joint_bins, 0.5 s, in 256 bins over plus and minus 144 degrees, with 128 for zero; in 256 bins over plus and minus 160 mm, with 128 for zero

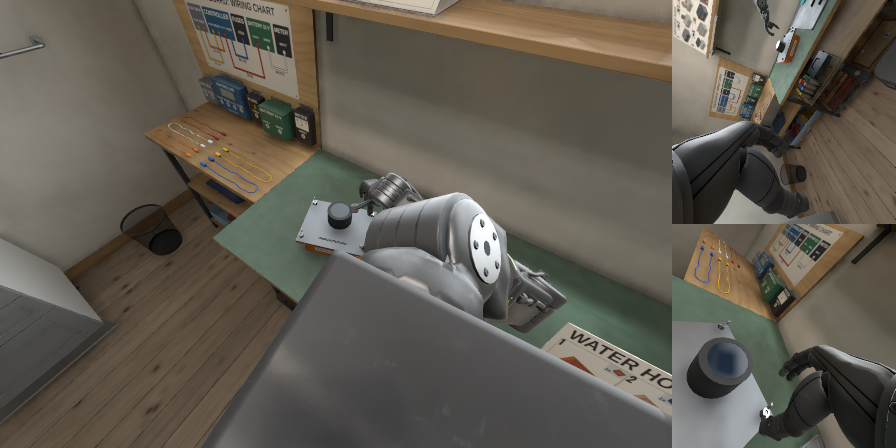R joints -45 24 43 128 16 -64 39, 252 -530 984, 5 -13 -99, 65 -75 13, 55, tips 12 5 105, 20 72 106, 5 75 105, -8 33 55, -18 33 50. L joints 32 78 -35 92 116 -60 -96, 496 401 1091, 42 3 -91, -9 100 0, 56, tips 13 -5 105, 20 -74 106, 5 -74 106, -8 -34 55, -18 -33 50. Torso joints 871. Base. Head -60 53. Camera 88 -63 1532, 30 -52 -80, -87 -50 0

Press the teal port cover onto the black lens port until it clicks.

119 115 137 125 125 145 123 135 128 129 128 128 128 128 128 127 128 128 129 127 128 128 128 128 128 128 128 128 128 128 178 128 128 128 128 128 128 128 128 128 128 128 128 128 128 128 128 128 128 128 128 128
